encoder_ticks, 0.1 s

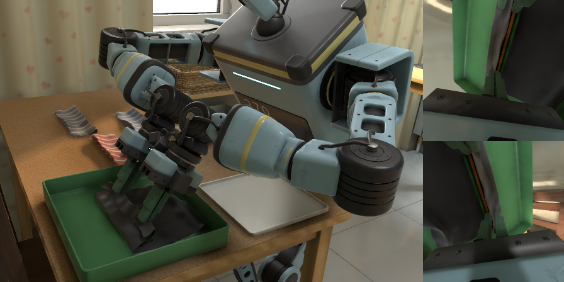R joints 130 10 -101 101 59 -84 12, 565 8 46, 56 -6 -82, 82 -11 57, 10. L joints 116 38 -85 116 50 -81 -17, 575 128 45, 57 -6 -82, -82 10 -57, 2. Torso joints 276. Base. Camera 919 730 506, -58 -71 -40, -78 62 5
3531,2165,895,3198,2714,1093,2190,10,3367,2483,1075,3370,2617,1123,1853,2,276,0,0,2048

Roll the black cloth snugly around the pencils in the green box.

3531,2165,896,3196,2715,1093,2188,13,3368,2482,1077,3365,2621,1124,1848,13,276,0,0,2048
